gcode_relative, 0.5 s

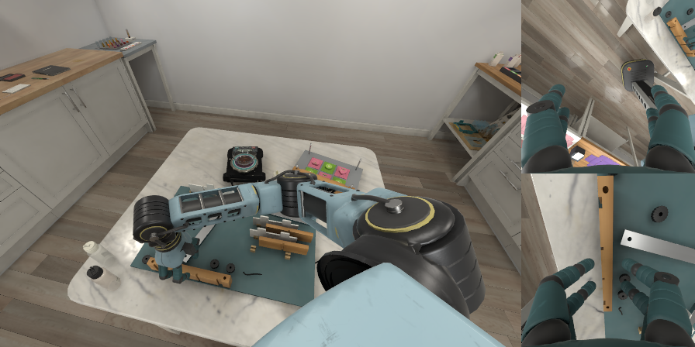R 408 -53 92, 0 -1 -100, 57 -82 1, 36, tips 19 -26 131, 19 26 131, -19 26 131, -19 -26 131. L 359 373 474, 0 0 -100, -19 -98 0, 112, tips 19 66 131, 19 -66 131, -19 -66 131, -19 66 131. Base. Head -43 46. Camera 113 -52 655, 51 -48 -71, -68 -73 0

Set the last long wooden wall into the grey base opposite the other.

T1 G91 G1 X0.2 Y0.8 Z-4.2 A0.0 B0.0 C0.0 S36.1
T2 G91 G1 X-0.2 Y-0.4 Z0.2
